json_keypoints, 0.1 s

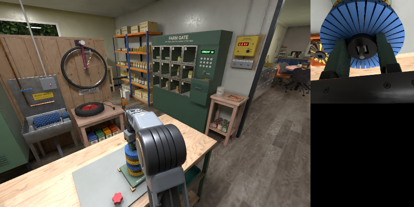R 497 -143 209, 0 0 -100, -2 100 0, 41. Base. Camera 12 109 691, 72 -57 -40, -62 -78 0
{"arm": {"points": [497.5, -143.5, 329.3, 497.6, -174.2, 209.3, 496.5, -112.8, 209.3]}, "base": [0.0, 0.0, 0.000]}

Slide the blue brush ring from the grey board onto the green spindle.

{"arm": {"points": [497.6, -143.5, 328.2, 497.8, -184.7, 208.2, 496.3, -102.3, 208.2]}, "base": [0.1, 0.0, 0.000]}
